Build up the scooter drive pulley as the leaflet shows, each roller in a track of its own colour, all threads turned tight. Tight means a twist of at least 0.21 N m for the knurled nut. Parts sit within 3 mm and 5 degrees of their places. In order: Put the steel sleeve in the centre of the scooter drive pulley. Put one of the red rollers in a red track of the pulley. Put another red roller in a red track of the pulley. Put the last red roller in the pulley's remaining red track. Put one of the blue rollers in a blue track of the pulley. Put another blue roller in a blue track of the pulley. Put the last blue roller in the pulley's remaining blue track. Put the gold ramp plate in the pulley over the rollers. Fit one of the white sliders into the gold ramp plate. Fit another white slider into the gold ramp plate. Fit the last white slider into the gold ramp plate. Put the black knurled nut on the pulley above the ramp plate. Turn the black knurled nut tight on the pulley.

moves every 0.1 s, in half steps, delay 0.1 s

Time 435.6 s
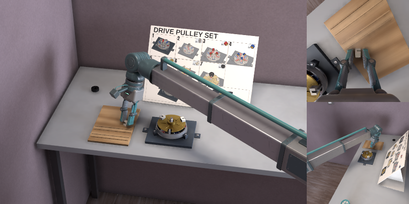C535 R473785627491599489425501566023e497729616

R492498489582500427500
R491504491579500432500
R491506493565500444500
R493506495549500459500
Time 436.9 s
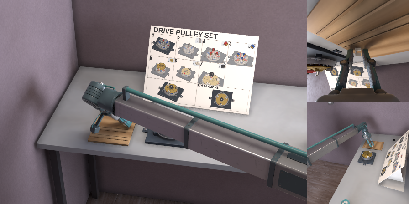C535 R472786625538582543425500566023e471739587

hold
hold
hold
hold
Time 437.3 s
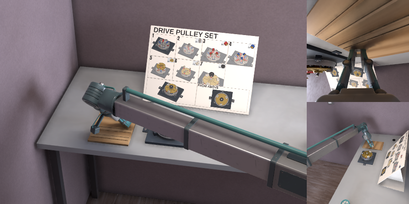C535 R472786625538582543426500567013e471739587

hold
hold
R500496502495500505500
R500492502487500510500
R503488506470500529500
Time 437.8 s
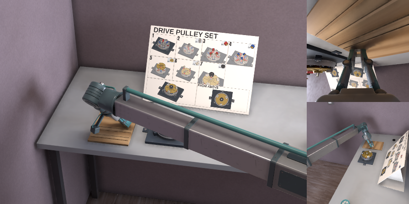C535 R472786625537584541426500567013e472738588

R507486507450500546500
R510488511432500562500
R509492509423500570500
R508496511420500572500
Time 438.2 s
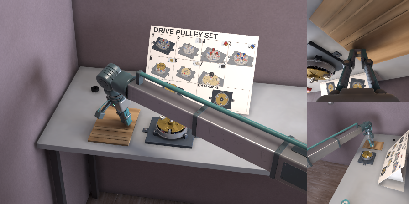C535 R473784627510599511426500567013e487729605

R508502511420500572500
R508508511427500567500
R507512509438500558500
R505510505457500539500
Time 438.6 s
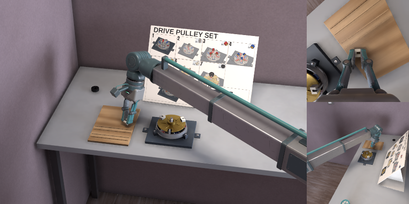C535 R474785628473591469426500567013e507734627

R502508502
hold
R500502498498500502513
hold
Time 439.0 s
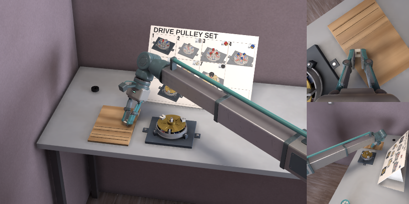C535 R475786628465585460425500567013e511738632

hold
hold
hold
hold
R500484500
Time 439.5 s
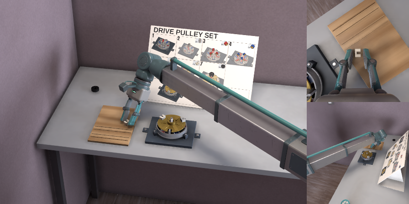C535 R475786628465585460426500567026e511738632

R500468500500502498500
R500460500498516488500
R500464498499532476510
R498478498497550466500
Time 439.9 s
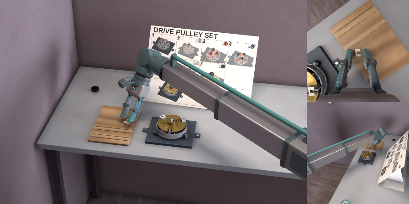C535 R475781628466586462431504572026e510732631

R497486496498562460500
R498494498498570458500
R498498498500574460500
R498502498502574461500
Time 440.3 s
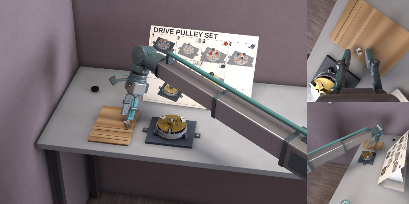C535 R474779628475593472465518592036e506727625

R497502496505576463500
R498502498505576465500
R498502498507578467500
R498502498510578470500
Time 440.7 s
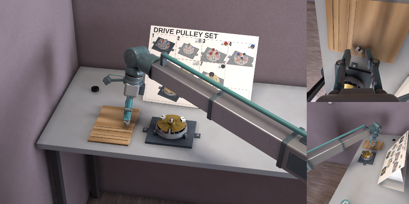C535 R474780628485598484511518598036e500725619

R497504496512578472500
R497504496515574476500
R497504496513568480500
R498502498512554484500
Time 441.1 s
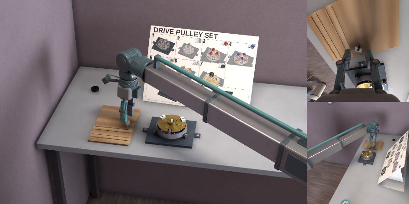C535 R473780627496600496553506585036e494725613

R500500500509538491500
R500500500505520495500
hold
hold
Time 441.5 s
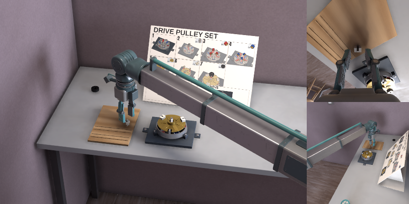C535 R474780627500600500566500575036e492725610

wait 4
R500512500500502500500
R500522500
R500530500
R498528500500502500500
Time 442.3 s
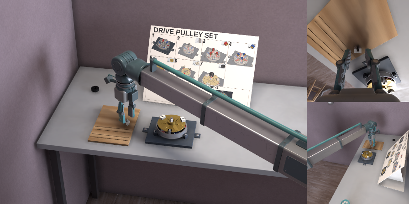C535 R474782627500600500567500574036e492727610

hold
R500510498
hold
R502502500500500500464
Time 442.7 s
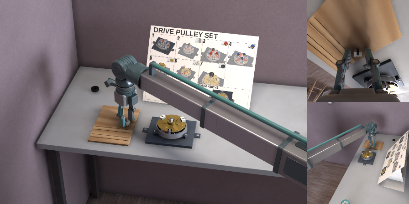C535 R473785627500600500568500574036e492729610

R500500500
hold
hold
R500500500
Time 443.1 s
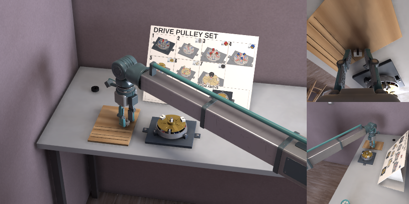C535 R473785627499600500568500574023e492729610

hold
hold
hold
R500482500
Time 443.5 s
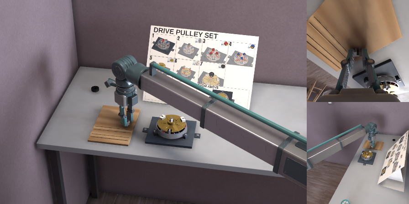C535 R473785627499600500568500574019e492729610

R502464500500496500500
R515454492500476500500
R530458484500452500500
R545466475500430500500
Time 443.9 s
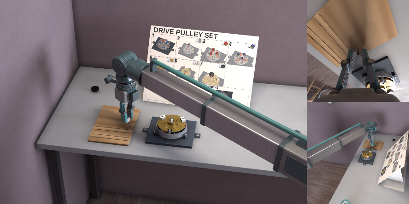C535 R475780626500600500559500581019e494724609

R555474472500416500500
R558480469500410498500
R560482469500408498500
R560482469500408500500
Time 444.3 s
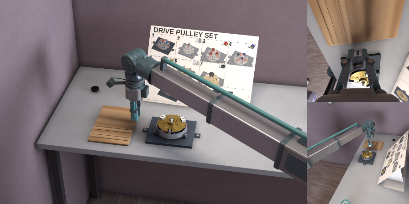C535 R485776621500600500514500599019e503720604

R560480469500406500500
R560480469500406500500
R560480469500406500500
R560482469500406500500
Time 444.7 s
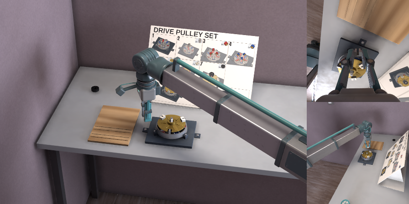C535 R495772616500600500461500592019e513718599

R560482469500406500500
R558486467500406500500
R558490469500408500500
R556498470500412500500
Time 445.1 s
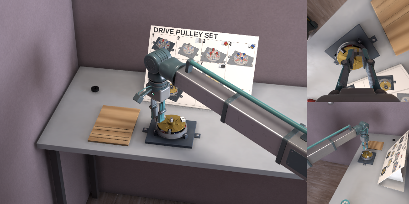C535 R505770611500600500419500559019e522715593

R553506472500418500500
R541514478500436498500
R528518486500454498500
R515514494
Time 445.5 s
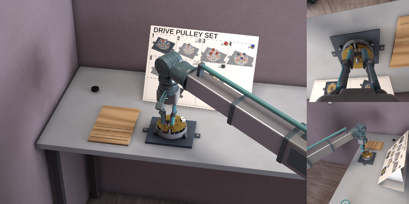C535 R512771607500600500403500523019e530717589

R506508497500488500500
R502502500
hold
hold
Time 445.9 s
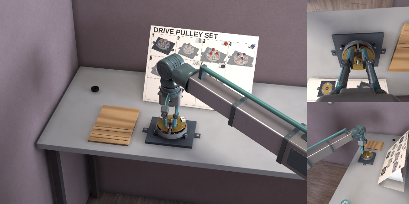C535 R513772607500600500402500517019e530718589

R500506500
R500512500
R500514500
R500514500
hold
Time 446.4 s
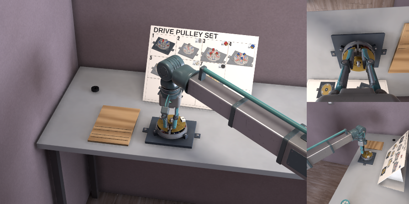C535 R513774607500600500402500517019e530719589

R500508498
R498508498
R498510498
R500512500
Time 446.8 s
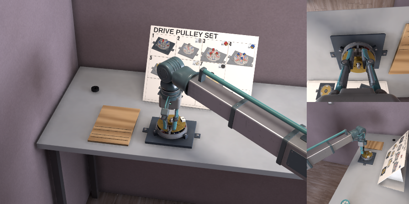C535 R513776606500600500402500517019e530721589

R500514500
hold
R500506500
hold
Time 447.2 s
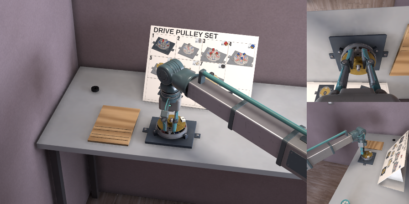C535 R513777606500600500402500517019e530722589

hold
R500500500500500500510
R500500500500500500509
hold
hold
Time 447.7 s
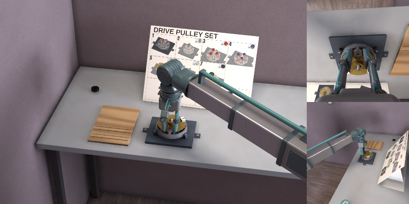C535 R513777606500600500402500517028e530722589

hold
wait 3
R500486500
R496474503500498502518
R483462519505494503500
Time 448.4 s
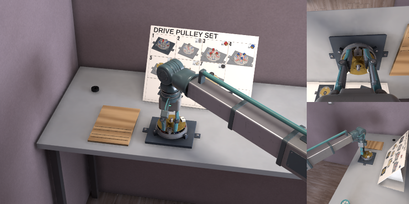C535 R513776606500600500401500517028e530721589

R462460542511488508500
R432474575520478511500
R409488598527472516500
R393504615531466518500
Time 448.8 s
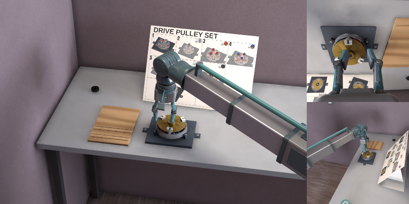C535 R504771616494599508400493507046e525717594

R387512624535464517500
R385516626537464517500
R385516626539464515500
R385516624540464514500
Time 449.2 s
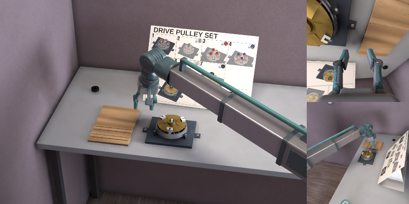C535 R485773637481595525402485484046e513721605

R385514624542466512500
R385516624544466512500
R385516624544468510500
R385516626546468508500
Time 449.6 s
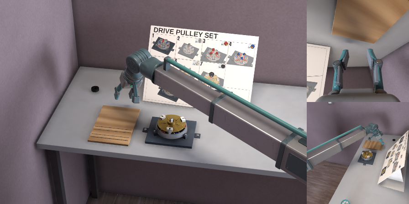C535 R465775657469585542409485462046e501728616

R387516624545470506500
R392518617543472506500
R400518607541476504500
R421520584533482503500
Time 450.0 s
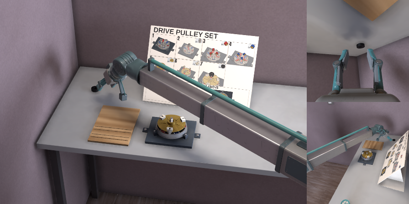C535 R447778677458573555417494445046e488736628

R446524560525488502500
R470518533
R488510514506496501500
hold
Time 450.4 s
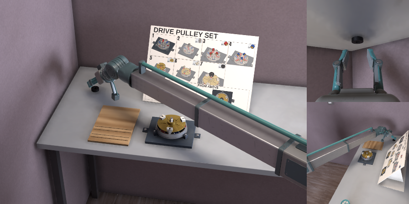C535 R440781685455566560420499440046e483742633

hold
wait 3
R496510503
R495522507
R492530511
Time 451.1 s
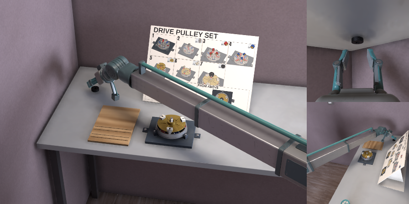C535 R440782685454566560420500440046e483744633

R492532511
R493530509
R497526505
R498518502
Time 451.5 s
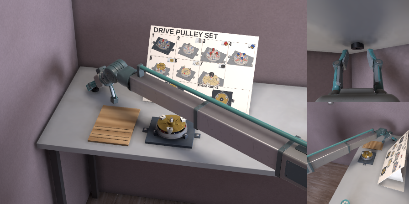C535 R438787686454566560420500440046e482749635

hold
hold
R500502500500500500460
R500502500500500500460
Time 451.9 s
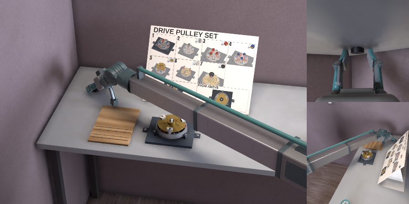C535 R438789687454566560420500440046e482750635

R500500500500500500460
R500500500500500500460
hold
hold
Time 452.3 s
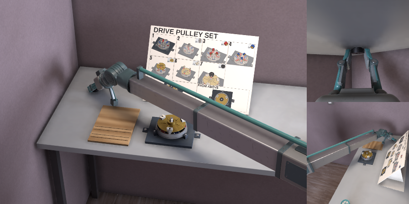C535 R438789687454566560420500440031e482750635

hold
hold
R500480500
R504462497
R523444478500502500500
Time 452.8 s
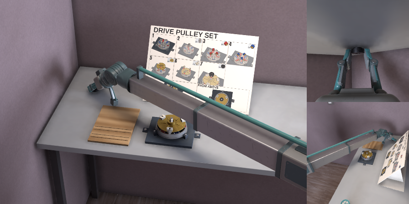C535 R438787687454566560420500440031e482748635

R550440454
R580450426
R602462406502504500500
R614474394
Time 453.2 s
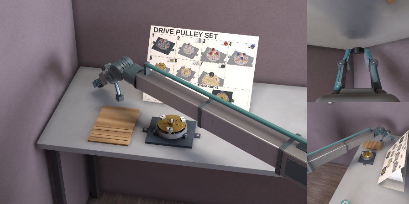C535 R449778677455566560420500441031e492740625

R620476392500504500500
R619476390500504500500
R620476392
R619478390500504500500
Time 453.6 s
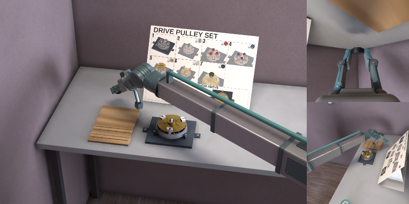C535 R469774658456565562418500442031e512737606

R619478390500504500500
R620478392500504500500
R618478392500504500500
R618478392500504500500
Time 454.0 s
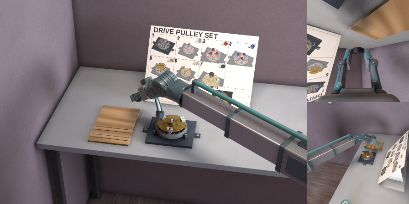C535 R489770640458565563417500444031e531733587

R618480392498504498500
R612484397498504498500
R604492406500504500500
R580506426
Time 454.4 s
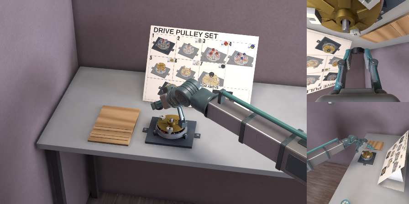C535 R508767623459566563416500446031e549731569

R555516450500502500500
R529516474
hold
hold
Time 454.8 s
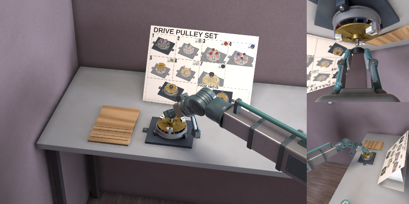C535 R515770616460566564415500447031e556733562

hold
R500500500
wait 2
R500504500
R498510500
R498514500
R498516500
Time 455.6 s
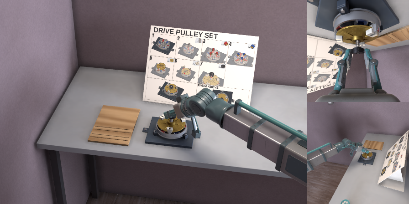C535 R515771616460566564415500447031e556734562

R500514500
R500514500
hold
hold
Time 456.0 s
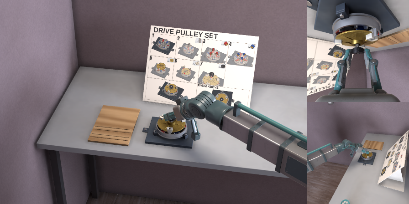C535 R515773616460566564415500447031e556736562

hold
R500502500500512500500
R500502500500524500500
R500502498500538500500
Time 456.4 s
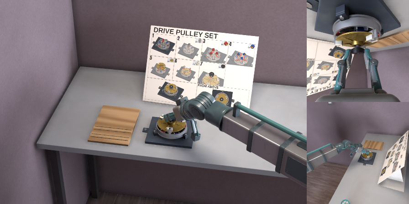C535 R515773616463566566413500451031e554736561

R498502498500544500500
R498502498500548500500
R498502498500550500500
R498502500500550500500
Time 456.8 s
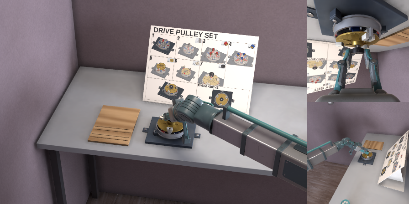C535 R515773616481565573403500475031e544736558

R498502500500552500500
R498502500498550500500
R498502500500550500500
R498502500500546500500
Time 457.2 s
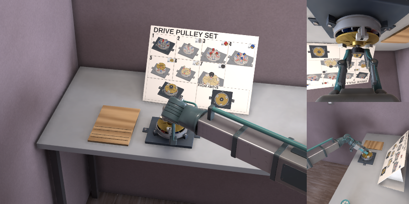C535 R515773616503566575400500504031e533736558

R498502500500540500500
R500502500500526500500
R500502500500514502513
hold
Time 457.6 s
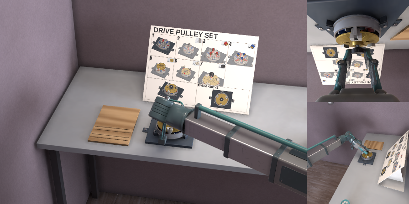C535 R515773616517565574402500522031e525736560

hold
R500500500500500500500
hold
hold
